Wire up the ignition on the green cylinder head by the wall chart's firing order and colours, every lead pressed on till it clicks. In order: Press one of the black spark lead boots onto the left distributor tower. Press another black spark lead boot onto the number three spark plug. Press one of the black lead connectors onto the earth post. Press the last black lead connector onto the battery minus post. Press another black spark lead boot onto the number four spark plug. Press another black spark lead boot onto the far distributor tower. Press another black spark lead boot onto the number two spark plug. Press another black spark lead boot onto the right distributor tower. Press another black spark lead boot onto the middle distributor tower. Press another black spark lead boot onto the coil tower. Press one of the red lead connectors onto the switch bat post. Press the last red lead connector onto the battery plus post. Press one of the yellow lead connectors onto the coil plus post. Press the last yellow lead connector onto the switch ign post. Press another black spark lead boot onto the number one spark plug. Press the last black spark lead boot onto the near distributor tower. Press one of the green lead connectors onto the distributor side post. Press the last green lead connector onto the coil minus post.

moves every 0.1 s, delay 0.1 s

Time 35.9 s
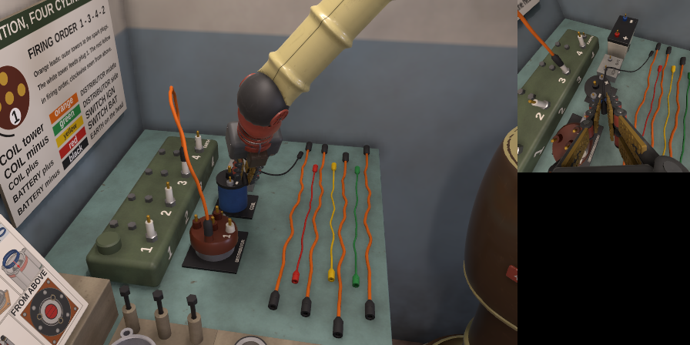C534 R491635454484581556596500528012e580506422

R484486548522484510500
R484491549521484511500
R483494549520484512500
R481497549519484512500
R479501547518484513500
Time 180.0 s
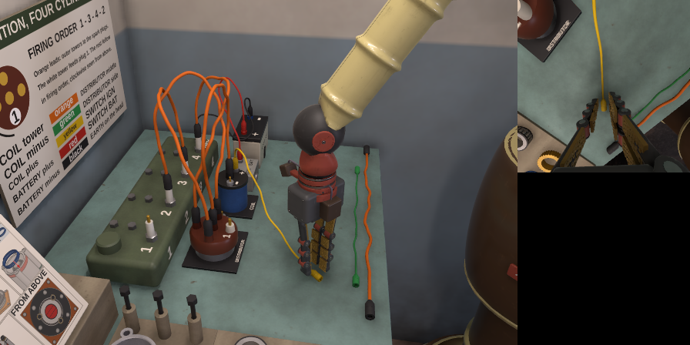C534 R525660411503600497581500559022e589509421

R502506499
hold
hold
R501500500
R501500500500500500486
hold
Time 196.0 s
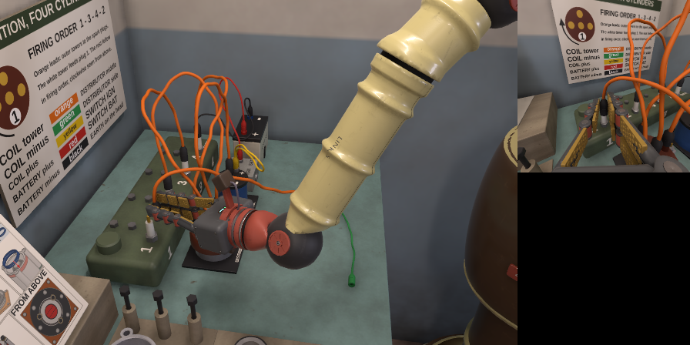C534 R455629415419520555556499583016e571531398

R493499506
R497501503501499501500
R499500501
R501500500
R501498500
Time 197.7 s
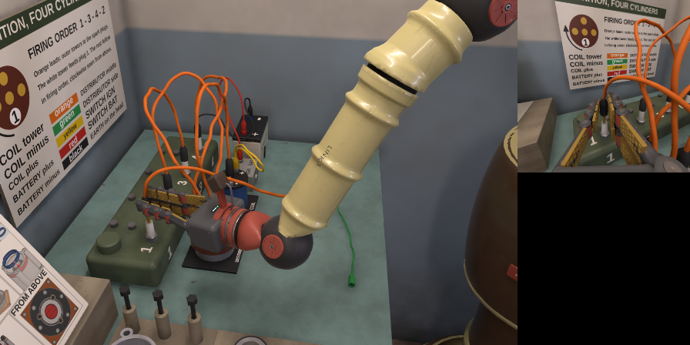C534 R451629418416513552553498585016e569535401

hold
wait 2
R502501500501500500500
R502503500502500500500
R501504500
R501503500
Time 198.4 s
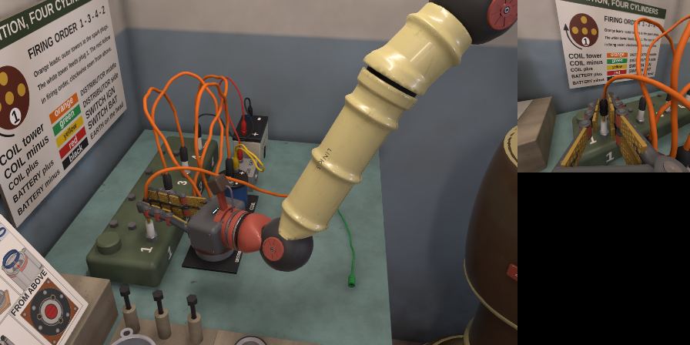C534 R451631418416512553553497585016e568537400

R502504500
R503504500
R503506500499500499500
R503508500499500498500
R503510500
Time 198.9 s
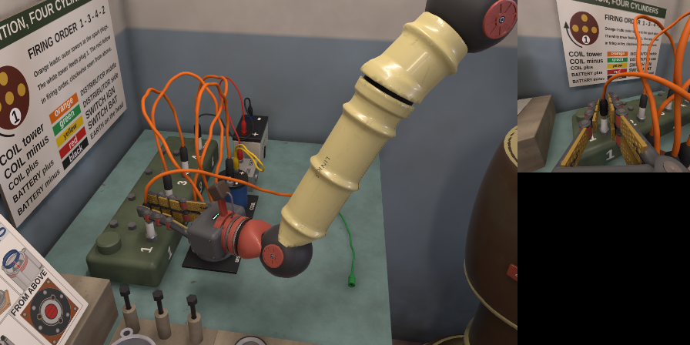C534 R451633418416512553553497585016e567538400

R504510501499500498500
R504510501
R503509501
R502505501500500498500
R502499500501500499500
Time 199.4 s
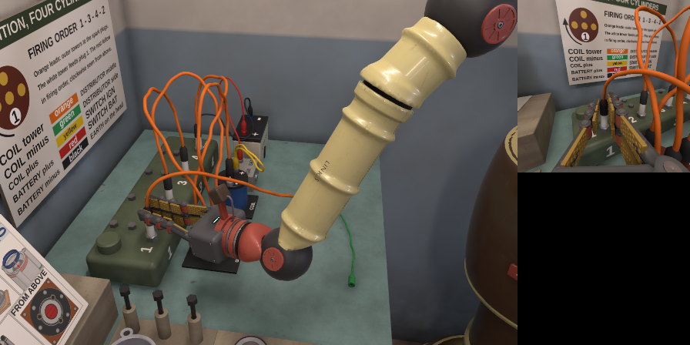C534 R451635418416513552553498585016e567540400

R501497500501500500500
R501496500
hold
R501496500500500501500
hold
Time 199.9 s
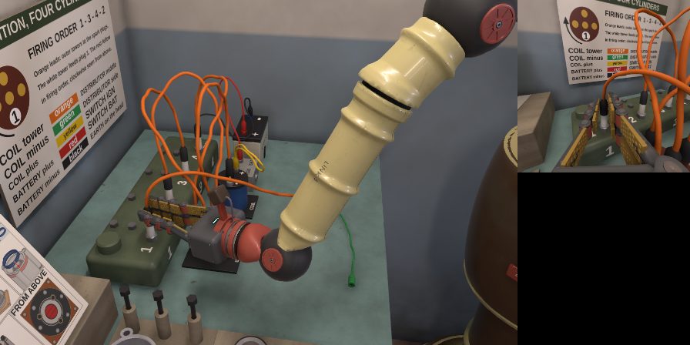C534 R451635418416513553553496585016e567540400

hold
R501498500
R501499500500500500510
R502500500500500500506
hold
hold
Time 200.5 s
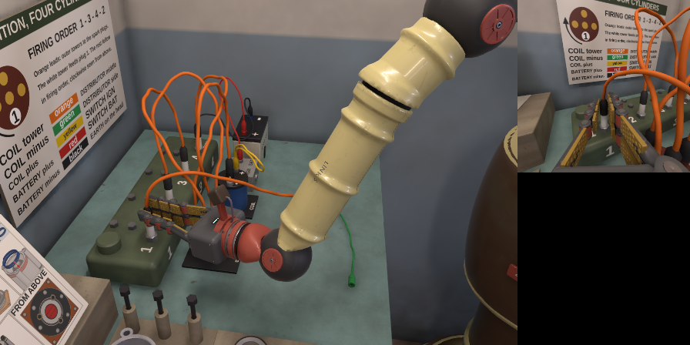C534 R451635418416512553553497585016e567540400

hold
hold
hold
R506496497
R511494494
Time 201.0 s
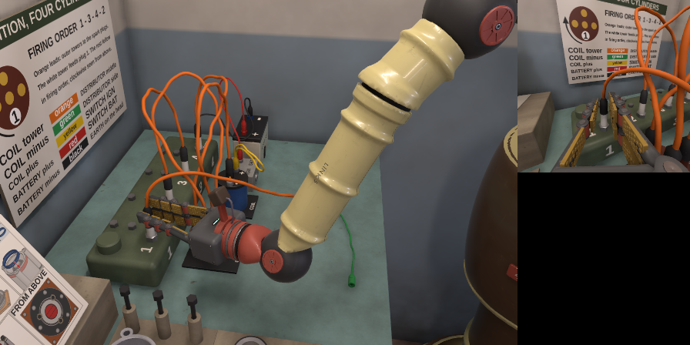C534 R451636418416512553553497585022e567540400

R516493490498503498500
R518493489497507496500
R520493486493516492500
R523496484489524488504
R527497482485530486500
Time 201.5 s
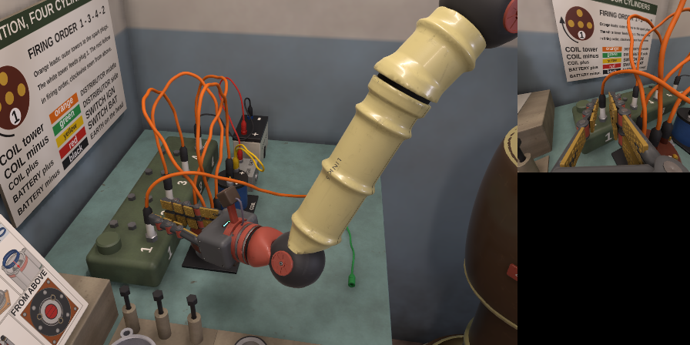C534 R459633413423520561562497579022e570534394

R532500485482534486500
R536500489478538488500
R539502494476541490500
R540503501475543493500
R540504506475544497500
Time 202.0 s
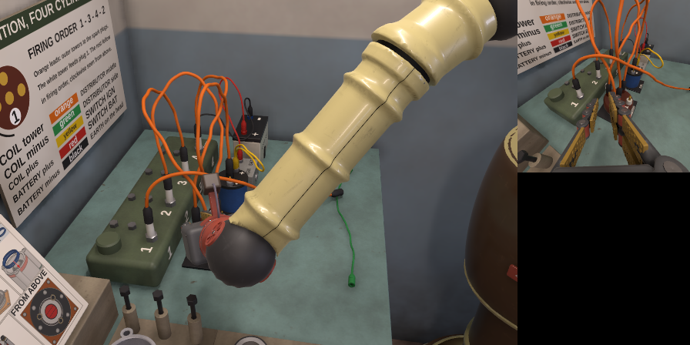C534 R475634406477556579596500528022e567530387

R539504512477545501500
R538504515479545504500
R535503517482545507500
R533503518484546508500
R532504519487547510500
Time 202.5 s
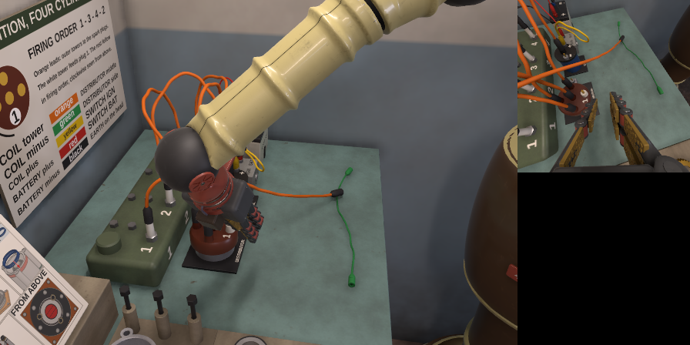C534 R494637412526584548587501451026e563522403

R529503520490547511500
R528503520492548512500
R527503521494548512500
R526502523497548511500
R524502523499548510500
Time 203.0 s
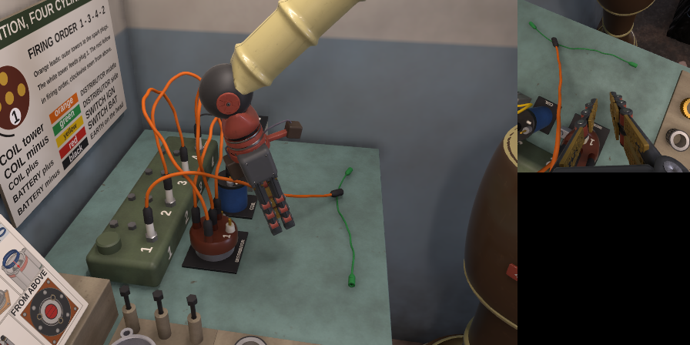C534 R509640422529595506520500402026e572508423

R523502524501548510500
R522503525503548509500
R521502526504548507500
R521502527505548505500
R520503529506548504500
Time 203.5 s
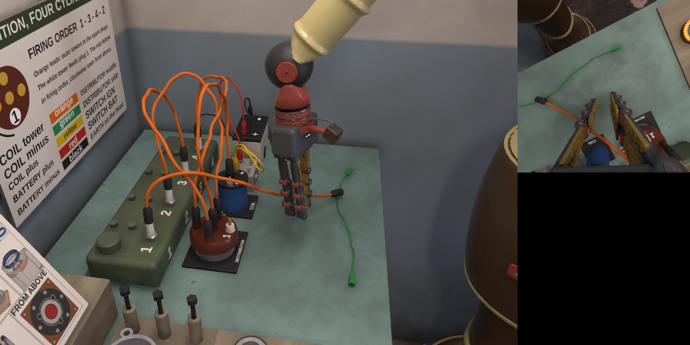C534 R521642435509599492437499422026e587497435

R520504529506548503500
R519504529506548501500
R518504530506548500500
R518505531506548499500
R518506531506548499500
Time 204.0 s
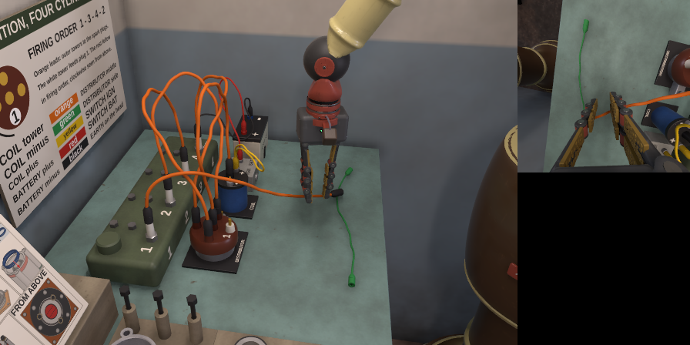C534 R531645450500600498400500500026e594493440

R517507530506547498500
R516508529506545497500
R514508526505539496500
R512507522504532496500
R509506517503524497500
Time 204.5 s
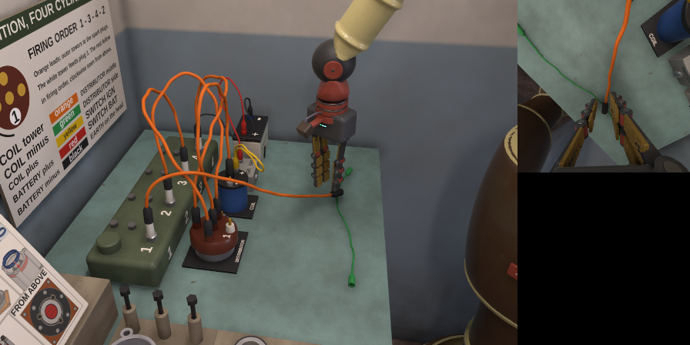C534 R539649466507600505433500574026e594495446

R507506512502517498500
R505506507501510499500
R503506502
R502504500
R501501500
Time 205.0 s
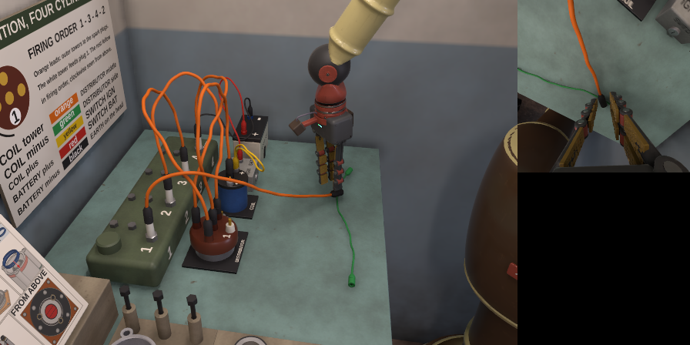C534 R542654471512599505456501590026e591499449

R501499500
hold
hold
hold
R502499498499495502500
R503500497498489503500
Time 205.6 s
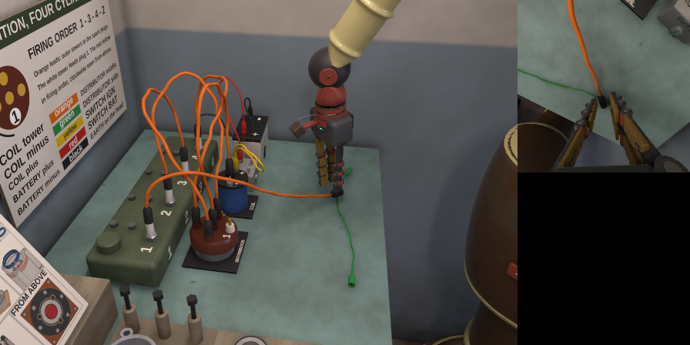C534 R542654471511599505455500589026e591499449

R504501497498486503500
R504502498498486503500
R503505499499492502500
R502508500500497501500
R501510500
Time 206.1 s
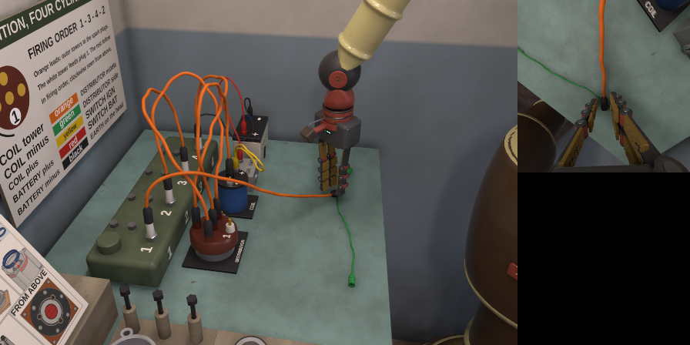C534 R543657470506600504438500579026e592499450

R502510500
R502507500
R502503500
R501500500
hold
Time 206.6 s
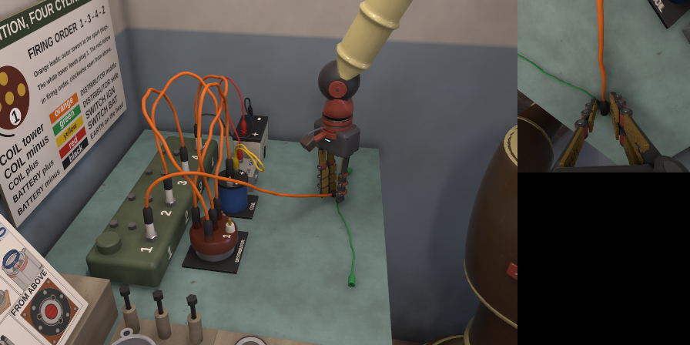C534 R543661470506600504438500579026e590502450

R501499500500500500484
hold
hold
hold
hold
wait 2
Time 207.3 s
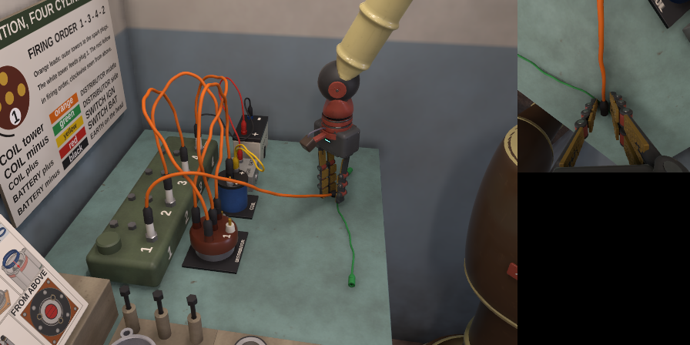C534 R543661470506600504438500579026e590502450

hold
hold
hold
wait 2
R502498500500500501490
hold
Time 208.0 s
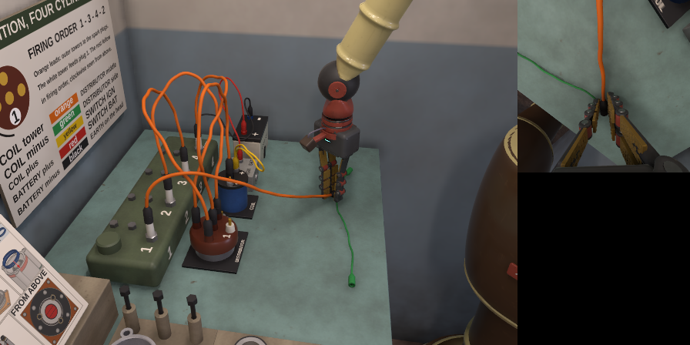C534 R543661470506600504438500579016e590502450

hold
hold
hold
hold
R501493500
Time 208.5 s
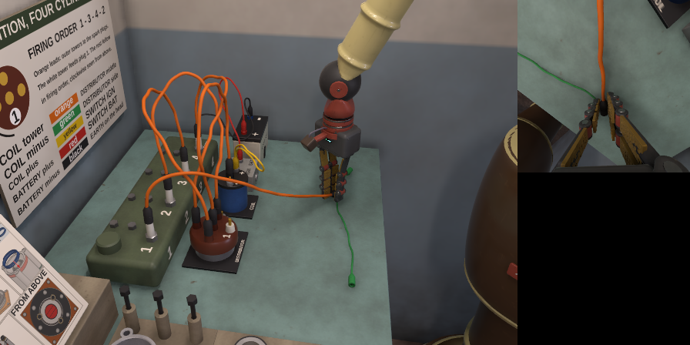C534 R543661470505600504438500579015e590502450

R500488499499500500500
R494486493497500504500
R487487486494499508500
R479487478490499512500
R472486471486499516500
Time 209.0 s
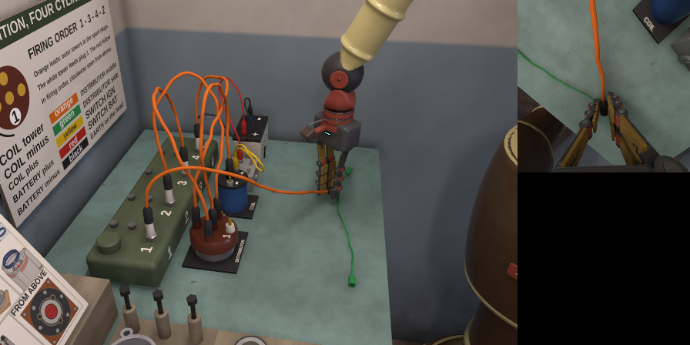C534 R539656466498600499437499578015e593498450

R467484466484500518500
R464481465484501519500
R464479463484503520500
R465478462484504521500
R466479463484506523500
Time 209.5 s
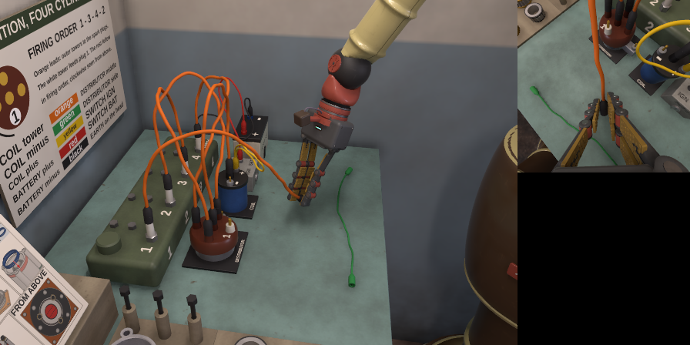C534 R521648448467591474439500580015e601500447

R467480465484507523500
R467482469484509524500
R467483474485510524500
R468485480487511524500
R469485486488512524500
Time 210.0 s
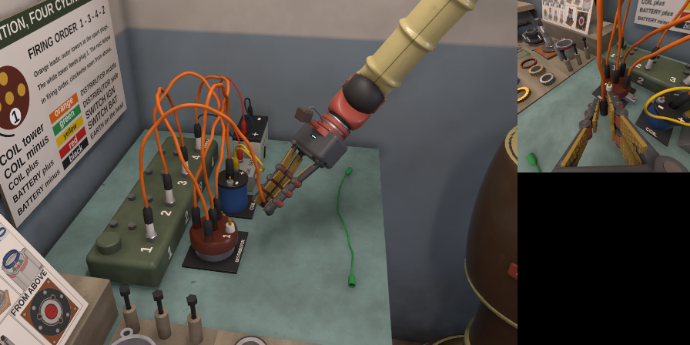C534 R503639432431561461452501587015e613514441

R473489491491511521500
R478491495493510517500
R484494496495507512500e483516497
R488497497497505509500e484513498
R492501498e486510499
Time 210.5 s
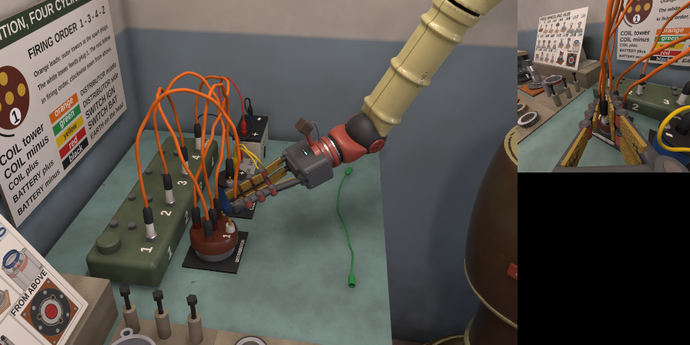C534 R490636428411532468466500594015e605523439

R496503499e488506500
R499502499
Re489500501
R501498499
Re493500500
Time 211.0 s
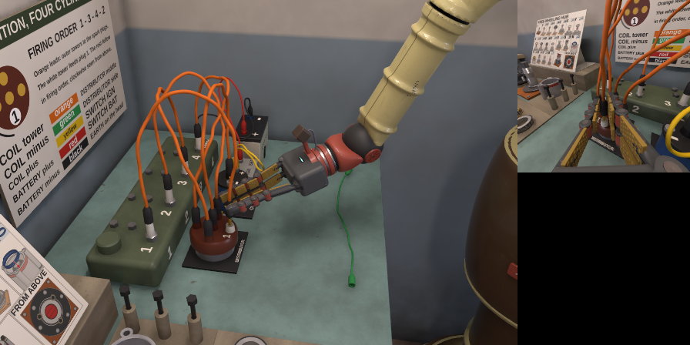C534 R487637428410530469468500595015e600525439

hold
hold
hold
R501498500
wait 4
R501500500500500501500
R501503500
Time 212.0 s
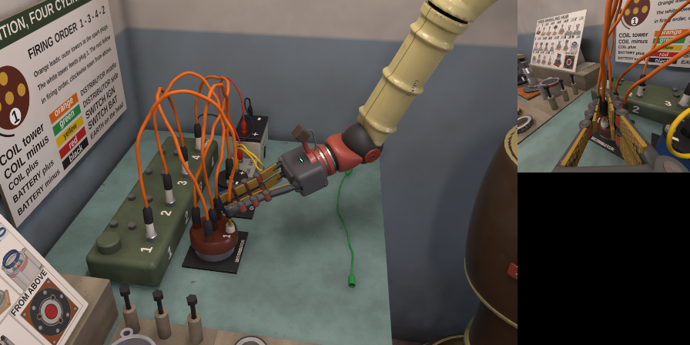C534 R487637428410530469468500595015e599525439

R501505500
R502505500
R502505500
R502504500
R502505500
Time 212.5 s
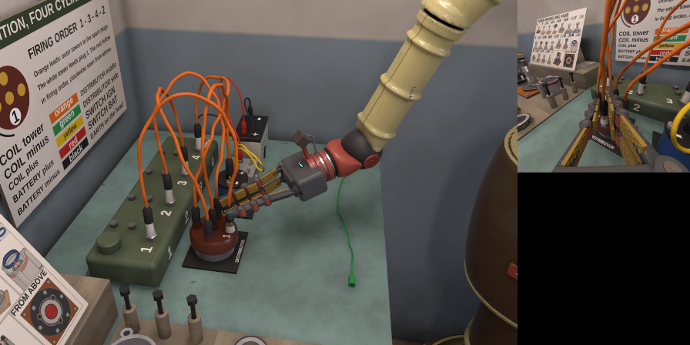C534 R487640427409529469468500595015e598527440

R503508500500500499500
R503510500500500498500
R504510500
R504509500501501497500
Re476492502
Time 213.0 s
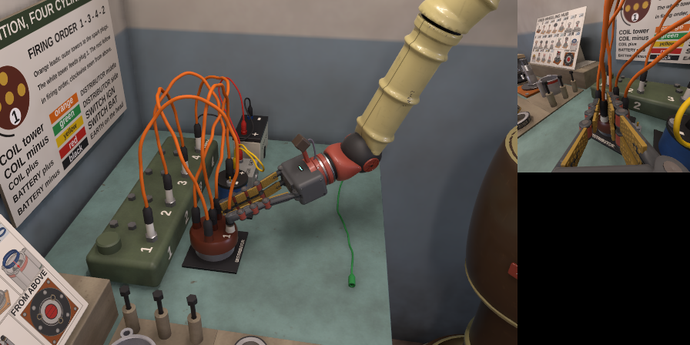C534 R487643427409529469468500595015e596530440

R503502500500500499500
R502499500
R501497500500500501500
R501496500
hold
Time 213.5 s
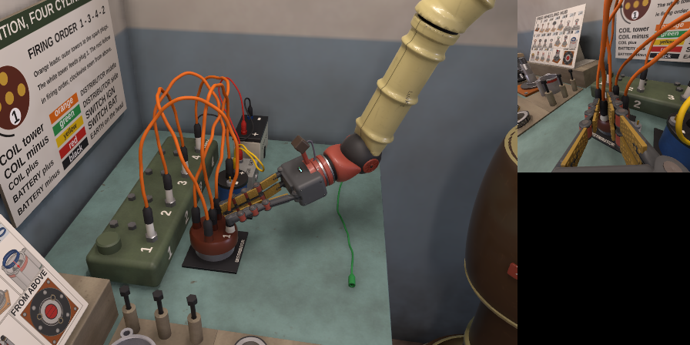C534 R487643427409529469468500595015e595529440

hold
R501497500
R501499500500500500510
R502499500500500500506
hold
hold
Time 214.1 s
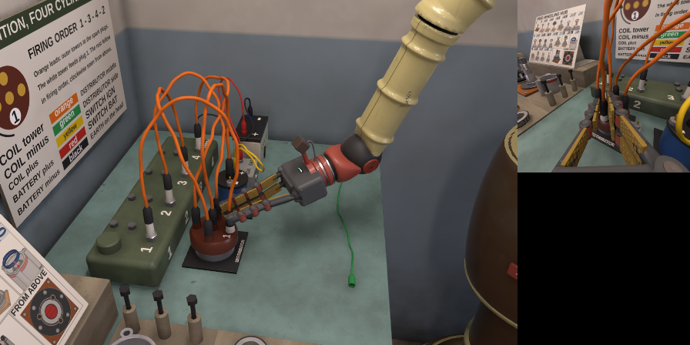C534 R487643427409529469468500595016e595529440

R501499500
hold
R502498500
R507496501
R512494503
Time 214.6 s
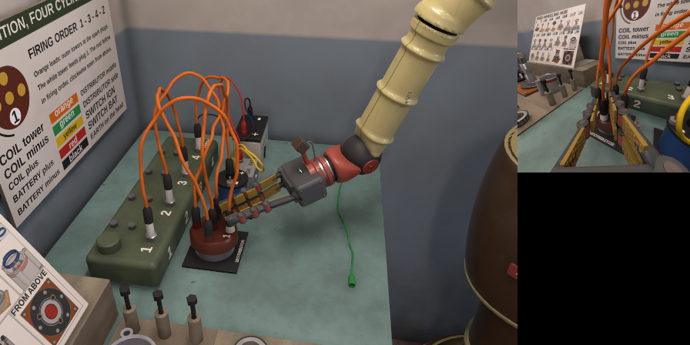C534 R487643428409529469468500595021e595529440

R518493504500499498500
R522495505501497496500
R529502508504492491500
R537509513506488486500
R542510525508485483500
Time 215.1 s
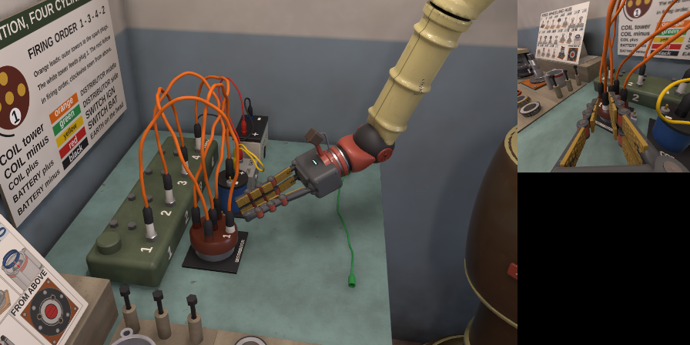C534 R497642430413536466463500593021e600522443

R546510535510484481500
R546508543512484481500
R545508544513484482500
R545508544514484483500
R545507544515483483500
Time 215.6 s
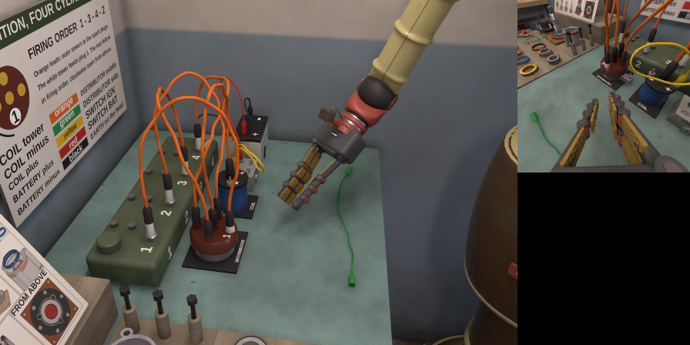C534 R520647447440566455439500580021e604508456

R544507545516482483500
R543507546518482484500
R543506546520480485500
R541504546522479486500
R538503546522479487500
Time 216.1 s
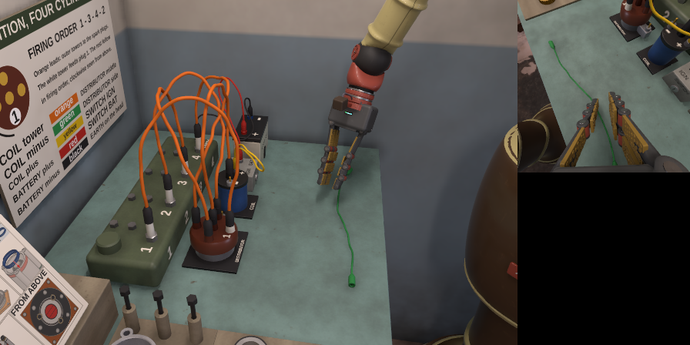C534 R543652471475590465417499556021e603498465

R533502544521479489500
R527500538519482492500
R521500530516485495500
R515501522512489497500
R510503515508492497500
